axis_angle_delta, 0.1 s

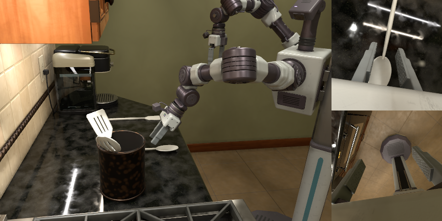R 443 54 271, 0 0 -100, 0 -100 0, 104. L 433 571 49, 41 40 -82, 70 -71 0, 40. Camera -172 1334 567, 54 -75 -37, -81 -59 3

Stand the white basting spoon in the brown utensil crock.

right position: 0.0 0.0 0.0
left position: 0.3 0.4 -1.0
